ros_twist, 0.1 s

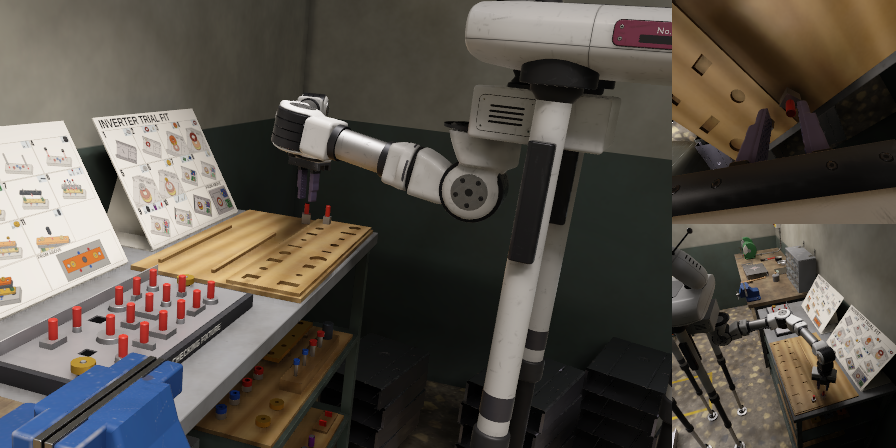R 743 -330 947, -1 0 -100, 94 -33 -1, 30. Camera -31 1107 1294, 42 -87 -25, -89 -45 9

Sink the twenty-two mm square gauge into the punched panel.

twist: {linear: {x: -0.003, y: -0.009, z: 0.001}, angular: {x: 0.00, y: 0.00, z: 0.00}}
gripper: {position: 0.030}
